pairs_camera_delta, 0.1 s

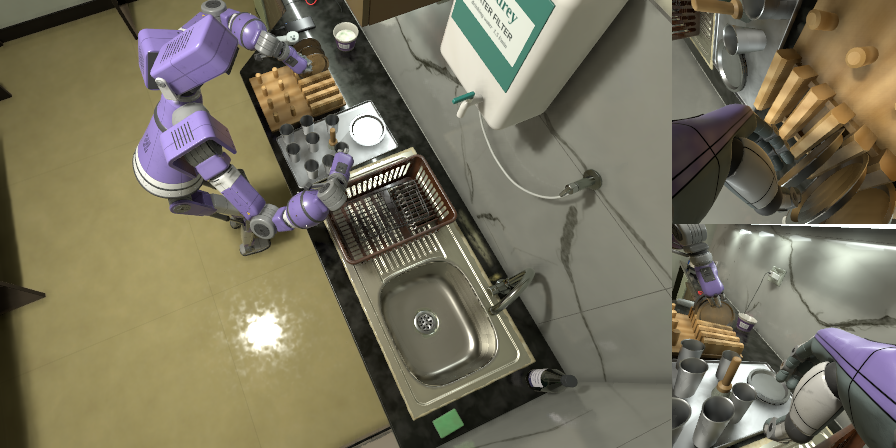R 12 -204 1400, 2 -9 100, 32 -94 -9, 42, tips 15 18 125, 24 75 125, 7 75 125, -10 40 66. L -131 -657 1629, 31 -51 80, -64 -74 -23, 27, tips 15 -25 124, 24 -67 125, 7 -68 125, -10 -41 66. Base. Camera 2293, -2 -35 -94

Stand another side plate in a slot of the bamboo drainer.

R: position x=+0 y=+0 z=+0 grip=+1 thumb thumb_x=+0 thumb_y=+0 thumb_z=+0 index index_x=+0 index_y=+0 index_z=+0 middle middle_x=+0 middle_y=+0 middle_z=+0 ring ring_x=+0 ring_y=+0 ring_z=-1 | L: position x=-8 y=-4 z=-23 rotation rx=+0.0 ry=-0.1 rz=-0.1 grip=-1 thumb thumb_x=+1 thumb_y=+0 thumb_z=+0 index index_x=+0 index_y=+0 index_z=+0 middle middle_x=-1 middle_y=+0 middle_z=+0 ring ring_x=+0 ring_y=+0 ring_z=+0
